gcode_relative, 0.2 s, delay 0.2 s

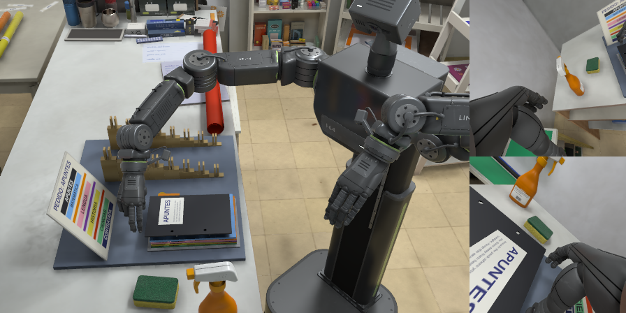R 665 -212 61, 6 8 -100, 67 73 10, 70, tips 12 -2 104, 20 81 105, 5 81 105, -8 34 55, -18 33 50. L 444 222 306, 0 0 -100, -100 0 0, 81, tips 13 10 103, 18 -89 104, 3 -90 105, -11 -90 102, -24 -88 86. Base. Camera 1038 564 990, -50 -56 -66, -75 66 1

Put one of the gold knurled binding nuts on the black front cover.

T1 G91 G1 X-2.7 Y1.6 Z-0.5
